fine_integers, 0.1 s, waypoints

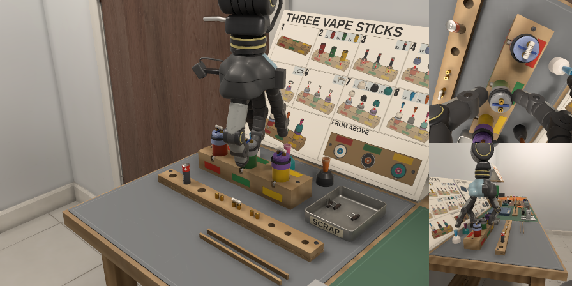R 670 206 74, 0 1 -100, 90 44 1, 35, tips 0 -30 176, 30 102 173, 0 28 178, -30 102 174. Camera 145 -393 448, 54 73 -42, 79 -61 -3
66961,20623,7441,-16624,-26637,-117,3482,0,-3040,17553,3034,10186,17314,0,2772,17792,-3034,10159,17369

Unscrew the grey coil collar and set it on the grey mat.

67018,20666,7540,-23681,-20646,-120,4078,0,-3257,17548,3034,11425,16524,0,3077,17788,-3034,11352,16624
